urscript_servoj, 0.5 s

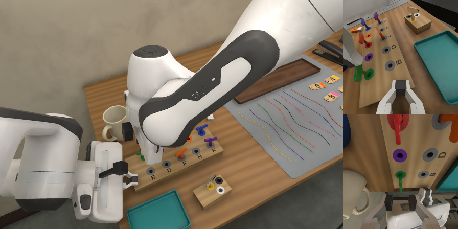R joints 18 32 20 108 1 31 -47, 594 50 87, 4 26 -97, -98 17 0, 27. L joints 7 29 6 122 66 63 18, 537 115 42, -26 -80 -54, -87 43 -23, 0. Camera 224 135 579, 61 -32 -72, -54 -84 -9
servoj([0.3070, 0.5601, 0.3462, 1.8805, 0.0144, 0.5456, -0.8208]) # right
rq_move(168) # right
servoj([0.1183, 0.5067, 0.0996, 2.1291, 1.1547, 1.0948, 0.3064]) # left
rq_move(255) # left

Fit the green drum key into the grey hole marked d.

servoj([0.3159, 0.6058, 0.3361, 1.8783, 0.0025, 0.5034, -0.8198]) # right
servoj([0.1188, 0.5133, 0.1000, 2.1272, 1.1560, 1.0902, 0.3025]) # left
